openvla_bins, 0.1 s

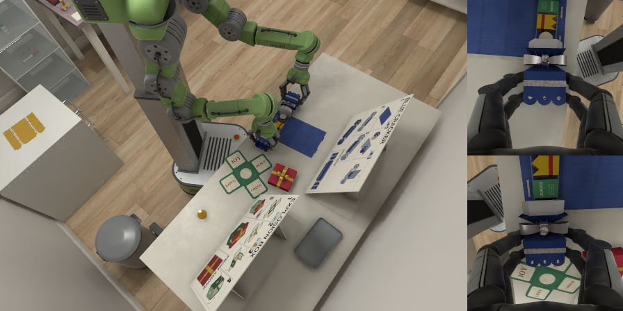R 126 -62 1288, 9 44 89, 83 46 -31, 52, tips 18 -35 147, 18 34 146, -18 34 146, -18 -34 146. L 257 -248 1377, -12 75 65, -86 -41 31, 52, tips 19 33 146, 18 -35 146, -18 -34 146, -18 34 146. Base. Camera 1183, -9 -44 -90

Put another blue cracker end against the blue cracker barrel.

128 128 128 128 128 128 75 128 128 128 128 128 128 128 128 128 128 128 128 128 128 128 128 128 128 76 128 128 128 129 128 128 129 128 128 129 127 128 128 128 128
